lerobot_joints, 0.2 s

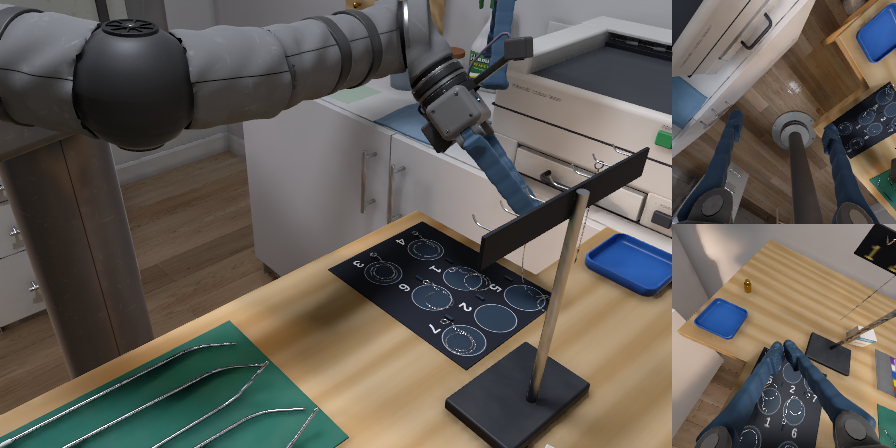R joints 85 -18 -94 69 71 -107 100, 614 214 119, 75 -6 -66, 24 -91 35, 0. L joints 89 78 -73 106 143 -133 104, 445 465 190, 0 0 -100, 44 -90 0, 124. Camera 786 -373 477, -51 67 -54, 80 60 -1
{"right_j1.pos": 84.5, "right_j2.pos": -17.6, "right_j3.pos": -93.9, "right_j4.pos": 68.8, "right_j5.pos": 71.4, "right_j6.pos": -107.2, "right_j7.pos": 100.3, "right_grip.pos": 0, "left_j1.pos": 88.6, "left_j2.pos": 77.5, "left_j3.pos": -73.1, "left_j4.pos": 106.0, "left_j5.pos": 142.8, "left_j6.pos": -132.8, "left_j7.pos": 103.6, "left_grip.pos": 100}

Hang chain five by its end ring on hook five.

{"right_j1.pos": 87.8, "right_j2.pos": -16.0, "right_j3.pos": -95.8, "right_j4.pos": 75.2, "right_j5.pos": 73.4, "right_j6.pos": -115.5, "right_j7.pos": 99.0, "right_grip.pos": 0, "left_j1.pos": 88.6, "left_j2.pos": 77.5, "left_j3.pos": -73.1, "left_j4.pos": 105.9, "left_j5.pos": 142.8, "left_j6.pos": -132.9, "left_j7.pos": 103.6, "left_grip.pos": 100}
